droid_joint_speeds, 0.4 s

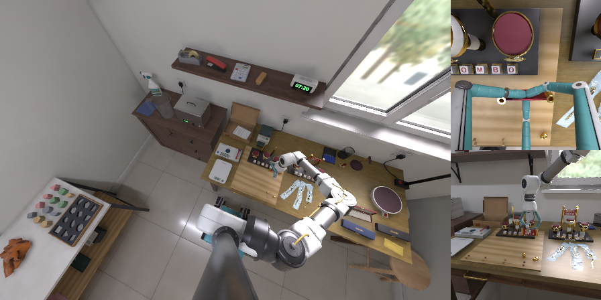R joints 68 42 -102 78 -102 61 -20, 517 -213 55, 0 1 -100, -50 -87 -1, 1, tips 0 -6 167, 6 2 167, -7 5 168. Torso joints 506. Base. Camera 33 14 1260, 39 17 -91, 38 -92 -1

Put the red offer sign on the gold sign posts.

[0.26, -0.19, 0.13, -0.13, 0.16, 0.36, -0.03, 1.00, 0.000, 0.000, 0.000, 0.000, 0.000, 0.000, 0.000, 0.000, 0.000, 0.000, 0.000, 0.000, 0.000]
